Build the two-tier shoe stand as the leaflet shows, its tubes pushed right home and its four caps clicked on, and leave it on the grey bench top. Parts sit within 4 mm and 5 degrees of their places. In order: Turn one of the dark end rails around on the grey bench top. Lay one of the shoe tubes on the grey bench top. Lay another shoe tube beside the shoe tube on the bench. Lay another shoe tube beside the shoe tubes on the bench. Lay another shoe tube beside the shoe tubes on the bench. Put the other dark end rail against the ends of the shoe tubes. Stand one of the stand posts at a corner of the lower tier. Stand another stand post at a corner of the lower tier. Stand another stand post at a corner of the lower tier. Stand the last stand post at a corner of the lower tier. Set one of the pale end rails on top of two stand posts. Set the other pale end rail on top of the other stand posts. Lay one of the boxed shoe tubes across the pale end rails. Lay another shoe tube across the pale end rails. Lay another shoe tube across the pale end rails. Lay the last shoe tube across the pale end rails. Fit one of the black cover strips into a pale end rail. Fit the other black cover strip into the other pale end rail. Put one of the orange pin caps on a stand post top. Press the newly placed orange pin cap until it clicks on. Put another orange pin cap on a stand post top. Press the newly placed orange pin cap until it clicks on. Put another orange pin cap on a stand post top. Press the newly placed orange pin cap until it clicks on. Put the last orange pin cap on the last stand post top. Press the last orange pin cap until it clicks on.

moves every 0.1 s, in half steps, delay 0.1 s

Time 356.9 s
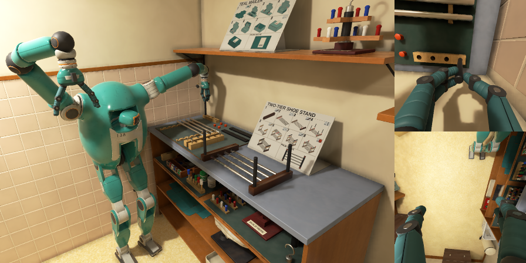C521 R376559478500600500574500568126t500425646i512574647m488574647e312518512 L506621746499600500447500585008t500513646i512489647m488488647e485553675

L500498500t500494498i500505498m500502499
L500484500t500489497i500508498m500504498
L500470500i500508498
L500464498t500492497m500505498
L499468496500502500500i500508497
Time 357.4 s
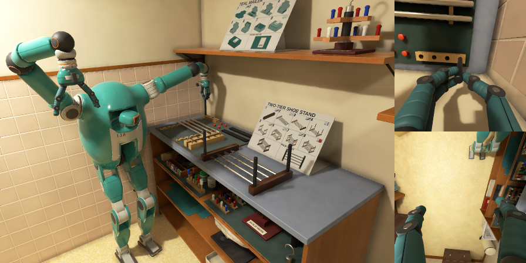C521 R376559478500600500574500568126t500425646i512574647m488574647e312518512 L506617746499600500447499585006t500512646i512489647m488489647e485553674

L504474477500504500500
L510480452500506500500
L517476424500510500500
L518470405500514500500
L520468397500516500500
